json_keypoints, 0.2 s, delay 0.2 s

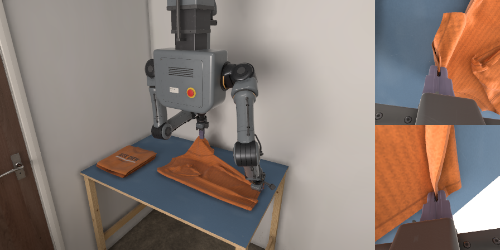R 229 -318 25, 64 0 -77, 77 0 64, 4. L 354 147 184, 12 4 -99, -97 -19 -13, 3. Base. Camera -1009 -651 892, 77 52 -37, 55 -83 -1
{"right": {"points": [152.5, -318.3, 117.3, 220.1, -318.2, 17.4, 238.5, -318.1, 32.7]}, "left": {"points": [339.6, 142.9, 302.7, 342.8, 145.0, 182.2, 365.6, 149.4, 185.1]}, "base": [0.0, 0.0, 0.000]}

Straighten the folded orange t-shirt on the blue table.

{"right": {"points": [150.9, -317.4, 117.4, 217.6, -317.3, 16.7, 237.8, -317.2, 33.6]}, "left": {"points": [275.7, 148.2, 306.7, 291.8, 151.9, 187.5, 311.1, 154.2, 191.8]}, "base": [-0.2, 0.0, 0.000]}
